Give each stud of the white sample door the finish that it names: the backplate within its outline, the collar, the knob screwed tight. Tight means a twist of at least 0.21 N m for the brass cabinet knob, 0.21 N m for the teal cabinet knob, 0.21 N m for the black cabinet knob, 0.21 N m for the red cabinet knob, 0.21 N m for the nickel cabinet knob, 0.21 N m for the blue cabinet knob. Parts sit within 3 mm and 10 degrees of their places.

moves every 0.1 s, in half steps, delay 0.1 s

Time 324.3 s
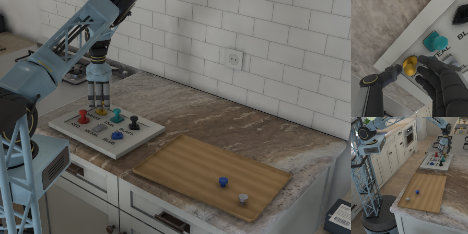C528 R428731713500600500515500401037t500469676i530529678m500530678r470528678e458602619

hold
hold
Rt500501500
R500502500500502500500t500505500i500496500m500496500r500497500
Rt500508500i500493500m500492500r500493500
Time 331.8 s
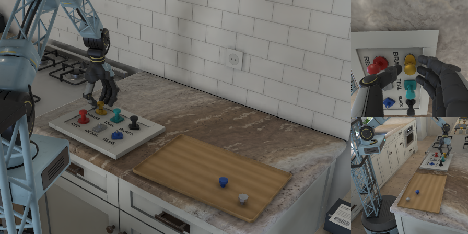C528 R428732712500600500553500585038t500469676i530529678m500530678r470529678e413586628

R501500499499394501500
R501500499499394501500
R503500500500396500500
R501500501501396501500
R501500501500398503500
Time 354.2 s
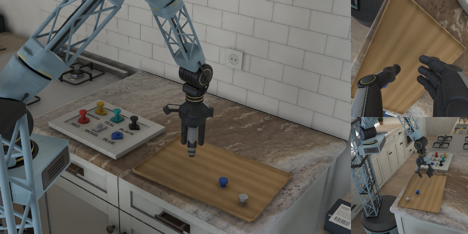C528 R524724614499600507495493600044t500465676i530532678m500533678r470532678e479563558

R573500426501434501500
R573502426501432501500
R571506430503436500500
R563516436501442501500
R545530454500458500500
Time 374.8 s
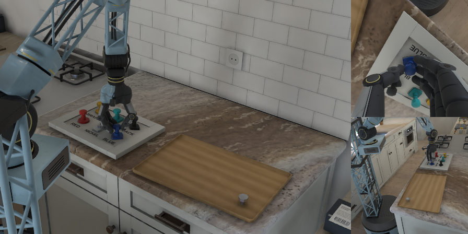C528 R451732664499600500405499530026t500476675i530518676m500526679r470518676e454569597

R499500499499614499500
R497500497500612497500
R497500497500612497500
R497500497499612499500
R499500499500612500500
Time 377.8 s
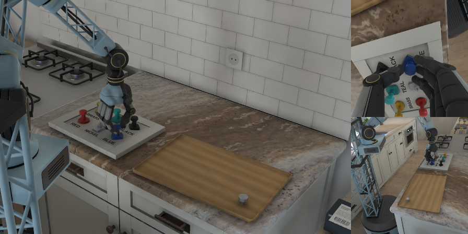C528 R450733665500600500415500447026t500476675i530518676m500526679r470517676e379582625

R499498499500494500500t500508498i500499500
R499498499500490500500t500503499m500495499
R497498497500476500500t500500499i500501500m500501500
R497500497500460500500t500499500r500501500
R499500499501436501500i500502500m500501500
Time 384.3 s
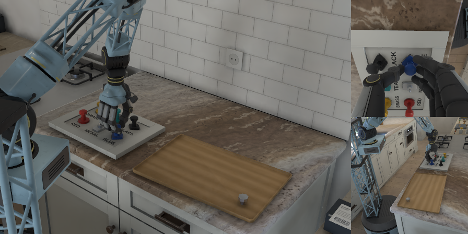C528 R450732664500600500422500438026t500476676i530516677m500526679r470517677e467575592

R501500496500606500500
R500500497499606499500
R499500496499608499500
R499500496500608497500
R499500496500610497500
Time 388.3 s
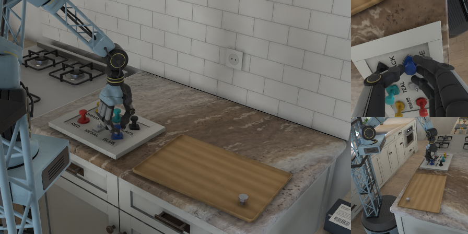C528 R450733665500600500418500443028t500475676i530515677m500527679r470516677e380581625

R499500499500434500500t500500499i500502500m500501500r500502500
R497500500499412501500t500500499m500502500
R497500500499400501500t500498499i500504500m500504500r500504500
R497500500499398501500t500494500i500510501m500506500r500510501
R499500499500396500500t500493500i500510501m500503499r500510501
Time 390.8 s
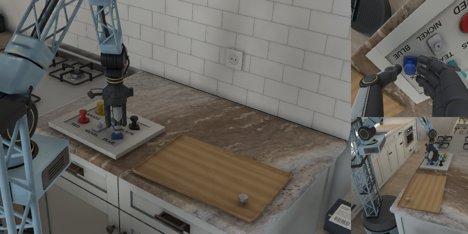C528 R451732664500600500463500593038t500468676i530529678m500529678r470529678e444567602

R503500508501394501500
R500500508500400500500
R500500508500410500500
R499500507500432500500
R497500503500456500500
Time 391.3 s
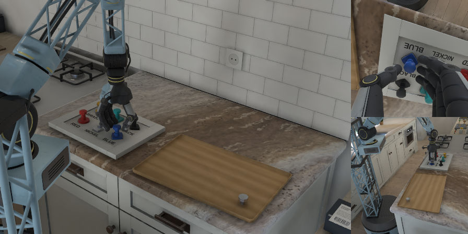C528 R451732666500600500405500531038t500468676i530529678m500529678r470529678e455570598

R499500501500480500500
hold
hold
Rt500509500i500492500m500491500
Rt500523495i500483494m500483494
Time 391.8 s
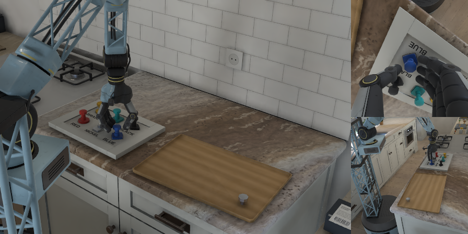C528 R451732666500600500402500518035t500469676i530528678m500528678r470529678e456571598

Rt500526492i500483494m500483494
Rt500526490i500483494m500483494
Rt500528487i500484492m500483494
Rt500529485
Rt500529484
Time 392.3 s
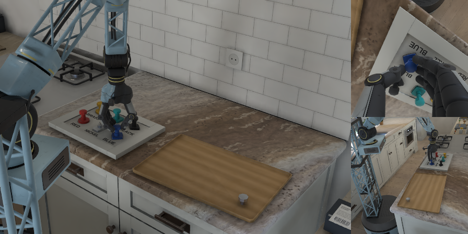C528 R451733666500600500402500518021t500480675i530515674m500525677r470529678e456571598

Ri500486493
hold
Rm500481493
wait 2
R499500499500506500500
R501502499500518500500
R503502497500536500500
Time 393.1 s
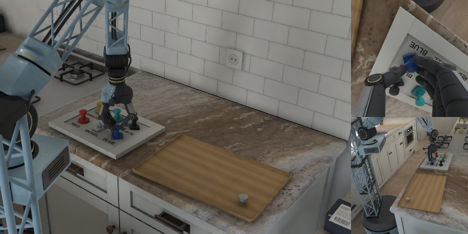C528 R452733666500600500402500521021t500481674i530515673m500526677r470529678e457571598

R503502497500552500500
R503502494499574499500
R503502491499594499500
R501502490499608499500
R500502489499614499500
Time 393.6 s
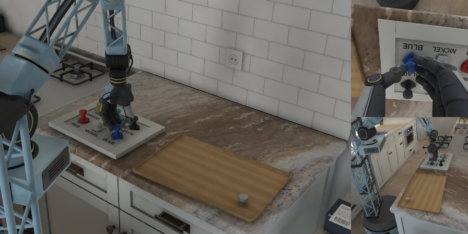C528 R453733665499600500432499573021t500481674i530516673m500526677r470529678e448568601

R497502489499616499500
R494502489499616499500
R493502490499616499500
R490502490499616499500
R489502492497616497500
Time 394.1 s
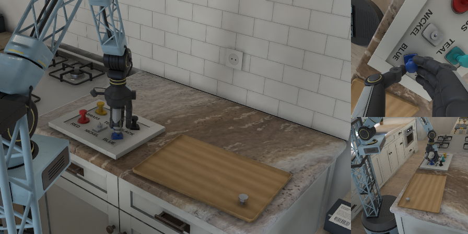C528 R452733662499600501527500596021t500482674i530516673m500526677r470529678e434565606

R489502494497616497500
R487502496497616500500
R487502499497616500500
R487502502497616500500
R489502503499616499500
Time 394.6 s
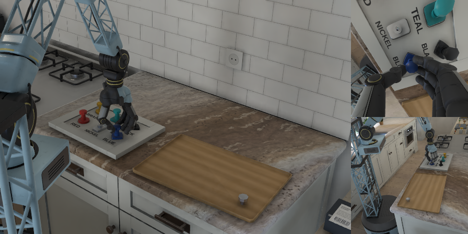C528 R449733662500600500596500526021t500482673i530516673m500526677r470529678e417566612

R489502506500616500500
R490502507500616500500e441514523
R492500509500614500500e442518522
R494500509500612500500
R496500510500608500500
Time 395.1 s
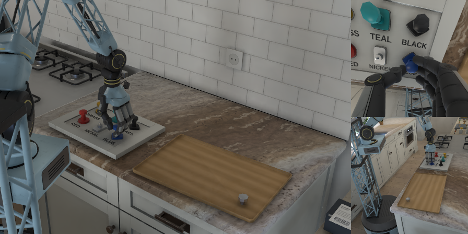C528 R447733663500600500573500431021t500482673i530516673m500526677r470529678e401569617

R499500510500606500500
R500500508500598500500
R501500507500588500500
R501500504500572500500
R501500504500556500500
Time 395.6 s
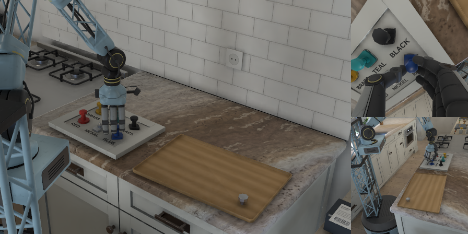C528 R447733666500600500496500400021t500482673i530516673m500526677r470529678e389576622

R500500503501540499500
R501500501501528499500
R500500500501518501500
hold
hold
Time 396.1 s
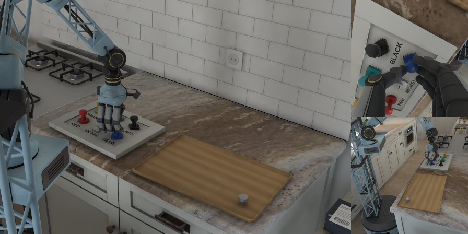C528 R448734666499600500470499405020t500483673i530515673m500526677r470529678e386578623

R499500499501502499500t500517492i500491496m500486496
R497500497t500504498i500498499m500497499
Rt500499500i500501500m500501500
R499500496r500501500
Ri500501500r500502500
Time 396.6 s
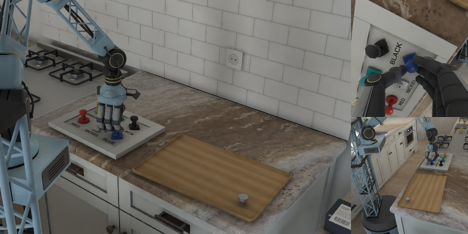C528 R448733666500600500469500405024t500480674i530516673m500528677r470529678e386577623

R497500497t500500499i500502500m500501500
Rt500498500i500505501m500504500r500505500
Rt500489501i500513503m500508500r500506500
Rt500485501i500517504r500505500
R499498499t500485502i500516505m500503501r500502500
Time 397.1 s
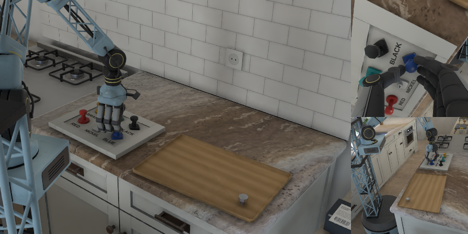C528 R447733666500600500469500405035t500475674i530523674m500533677r470534678e386577623

R500492500t500493502i500507503r500499500
R500480500t500498501i500501501m500498501r500498500
R501466499m500497500r500497500
R503458497m500498500r500498500
R508464494500496500500i500499500
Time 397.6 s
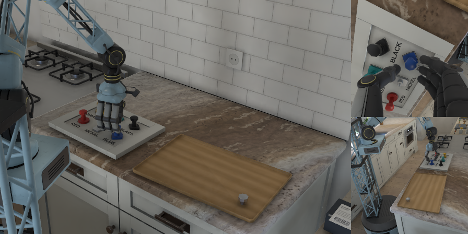C528 R447729666500600500469500405045t500465676i530533678m500533678r470533678e385573620

R520478483499488501500
R545490463497474500500
R569498441497462500500
R585500424499452501500
R597500415499444501500
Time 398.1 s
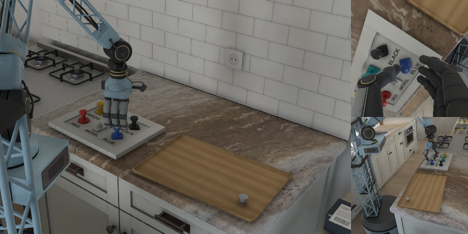C528 R458725657500600499489499401044t500465676i530532678m500533678r470533678e397568616

R602500410497442500500
R602500410497442500500
R599500410497440500500
R601500411497440500500
R601500411497442500500
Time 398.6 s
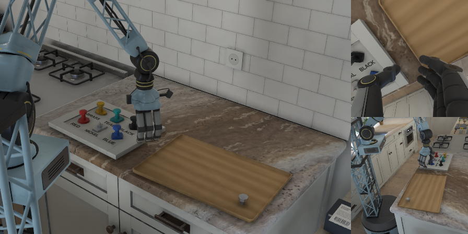C528 R484725634501600498540498409044t500465676i530532678m500533678r470533678e423563607

R598500414497444500500
R597498415499444499500
R595498414499444499500
R594500416499446499500
R594502418500446500500
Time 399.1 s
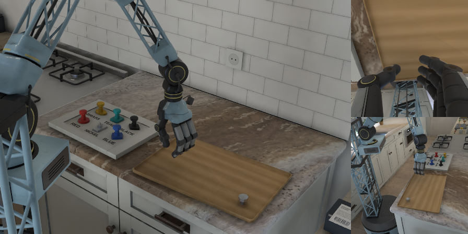C528 R509725612503600497580496439044t500465676i530532678m500533678r470533678e447561594

R591502421500446500500
R590500420500448497500
R587500423500450497500
R585500421500450497500
R587500420501448499500
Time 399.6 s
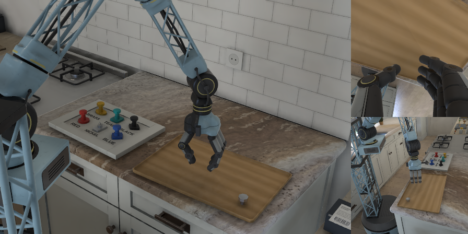C528 R532725592505600499598494482044t500465676i530532678m500533678r470533678e467562576

R588500421501448499500
R587500423501450499500
R581506428501454499500
R571514436501458499500
R550528454500470497500
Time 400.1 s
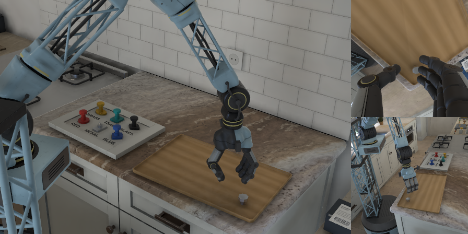C528 R554726573506600502596493526044t500465676i530532678m500533678r470533678e483566555

R529538473500482497500
R511536491
R503524497
R499512501
R497504500500500500500
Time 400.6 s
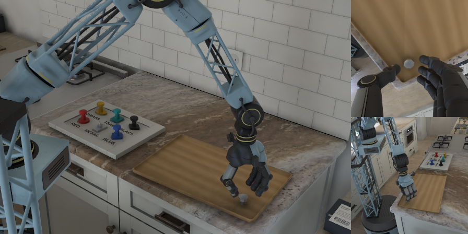C528 R560733568507600503593492537044t500465676i530532678m500533678r470533678e489571552

hold
hold
R499498501
hold
hold
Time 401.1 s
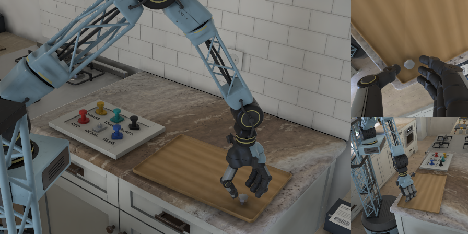C528 R560733568507600503593492537044t500465676i530532678m500533678r470533678e489571552

hold
R500504500t500503500i500497500m500497500r500497500
R499508501i500498500m500498500r500498500
R497516503t500513497i500494499m500493499r500494499
R497524503t500502500i500499500m500498500r500499500
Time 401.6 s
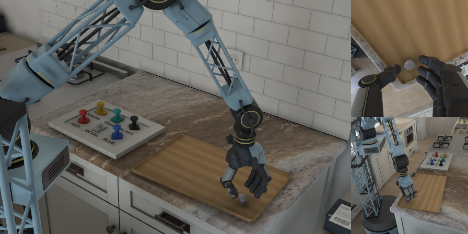C528 R560735568507600503593492537038t500468675i530530678m500530678r470530678e490572553

R499530501t500507498i500496499m500496499r500496499
R500530500t500496501i500501500m500501500r500501500
R500520500
R500510500i500502501
R500504500r500501501
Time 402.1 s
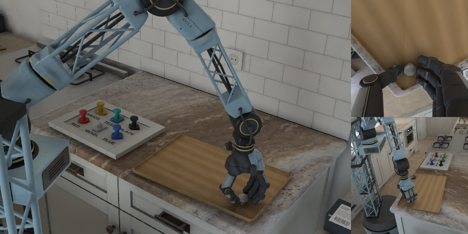C528 R560741569507600503593493537036t500469675i530529677m500529678r470529677e492576553

hold
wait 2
Rt500503501i500496500m500498501r500497500
Rt500506501i500493500m500494501r500493500
Rt500509500i500490500m500491500r500490500
Rt500501500i500499500m500499500r500499500
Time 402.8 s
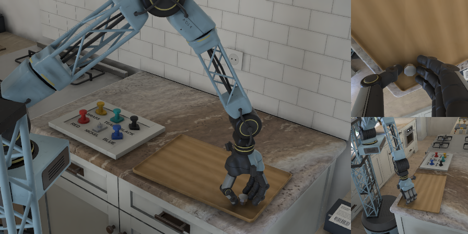C528 R560741569507600503593492537029t500473676i530524678m500525679r470524678e493576553

Rt500503498i500500499m500499499r500500499
Rt500506497i500500499m500497498r500500499
Rt500510497i500497499m500495498r500497499
Rt500508497i500497499m500494498r500497499
R500496500t500508498i500496499m500492498r500496499
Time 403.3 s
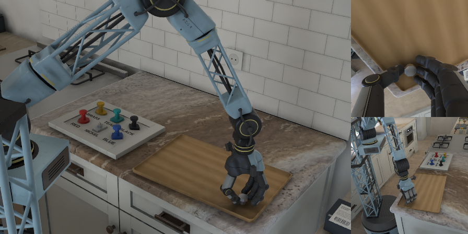C528 R560741569507600503593492537027t500476675i530522677m500527678r470522677e493577553

R500492500m500490498
R500484500
R497476500i500498500r500498500
R499470501t500507498m500489497
R500468500
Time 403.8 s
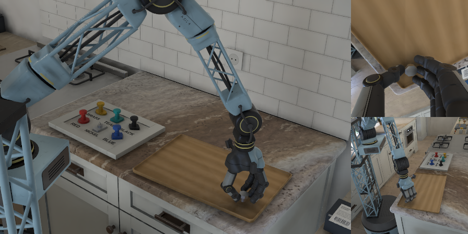C528 R560737569507600503593492537027t500477675i530519677m500527679r470519677e490574553

R500474500
R500484500
R500492500
hold
hold
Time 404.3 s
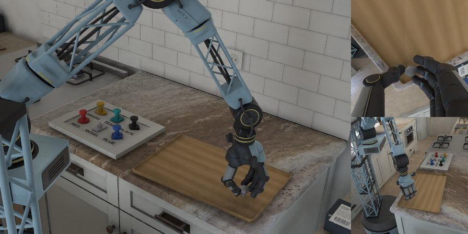C528 R560733569507600503593492537027t500477675i530518677m500527679r470518677e489571553

R494490503500494500500
R486480511500486500500
R468462527500466500500
R448452544500448500500
R433456560501430499500
R420470570503418500500i500499500m500488497r500499500
